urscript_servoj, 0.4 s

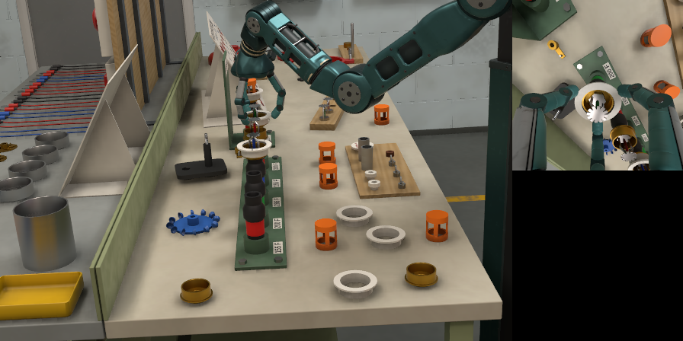R joints 69 46 83 -17 -92 -159, 249 -533 144, 0 0 -100, 11 99 0, 68, tips 0 -41 153, 37 21 152, -37 22 152. Torso joints 597. Base. Camera 1244 934 668, -52 -78 -35, -81 58 -7
servoj([1.2059, 0.7999, 1.4444, -0.3007, -1.6028, -2.7765])
rq_move(137)
set_thumb([0.000, -0.041, 0.153])
set_index([0.037, 0.021, 0.152])
set_middle([-0.037, 0.022, 0.152])
set_torso([0.597])
set_base([0.000, 0.000, 0.0000])

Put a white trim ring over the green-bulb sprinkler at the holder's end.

servoj([1.2058, 0.7989, 1.4448, -0.3009, -1.6015, -2.7756])
rq_move(120)
set_thumb([0.000, -0.048, 0.153])
set_index([0.042, 0.025, 0.152])
set_middle([-0.042, 0.024, 0.153])
set_base([0.000, 0.000, 0.0003])
